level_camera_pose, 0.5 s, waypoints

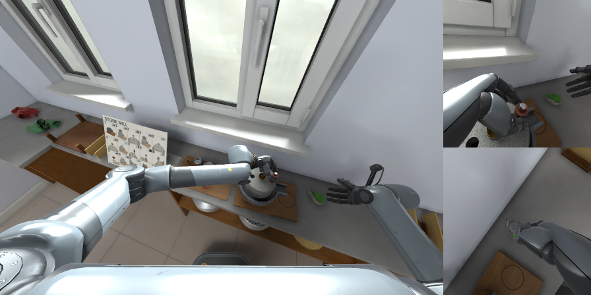R 456 604 278, -64 58 50, 68 73 1, 9, tips 71 87 86, 30 109 119, 6 116 126, -18 110 120. L 227 578 324, 55 72 -42, -44 -18 -88, 10, tips 17 -29 124, 25 -64 124, 6 -45 63, -14 -43 56. Base. Head 0 50. Camera 784, 0 77 64, 100 0 0
R614651320436558550568573501009t500500500i500500500m500500500r500500500 L557644331555572458456482412010t500500500i500500500m500500500r500500500 B500500500 E500500

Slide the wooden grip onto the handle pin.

Ri500499500 L557645331555572458456482412013t500503500i500497500 E501500
